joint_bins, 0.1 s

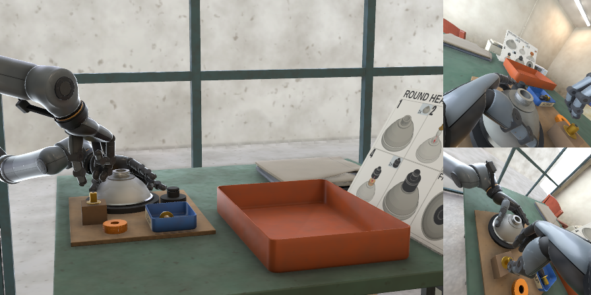R joints 69 104 -74 135 102 -37 -7, 480 -227 105, 0 0 -100, 63 78 1, 31, tips 17 23 124, 26 71 125, 6 70 124, -13 41 67. L joints 12 19 -44 110 8 -31 86, 537 -103 51, 11 -91 -40, -99 -8 -9, 96, tips 21 16 121, 31 -120 117, 6 -109 123, -22 -144 97. Torso joints 558. Base. Camera 590 -1480 388, 13 98 -18, 99 -13 -1

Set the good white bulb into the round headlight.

125 127 126 128 124 131 128 60 128 130 128 128 125 128 128 125 128 128 128 128 128 128 128 128 128 128 128 255 128 128 128 128 128 128 128 128 128 128 128 128 128 128 128 128
